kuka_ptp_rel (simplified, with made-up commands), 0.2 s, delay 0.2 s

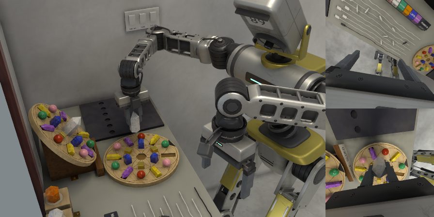R joints 72 79 -71 118 -92 93 -40, 361 -347 926, -1 -1 -100, -98 20 1, 32. L joints 128 38 -109 83 -62 99 -137, 470 210 1130, 0 0 -100, 0 -100 0, 110. Torso joints 387. Base. Camera 931 624 1728, -49 -67 -56, -80 60 -3

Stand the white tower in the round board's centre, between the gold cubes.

R: PTP_REL {A1 -2.10, A2 -4.94, A3 -1.47, A4 -1.49, A5 -3.25, A6 -1.72, A7 0.69}
R: GRIP(0.0)
L: PTP_REL {A1 0.03, A2 -0.01, A3 0.01, A4 0.05, A5 0.01, A6 0.00, A7 0.06}
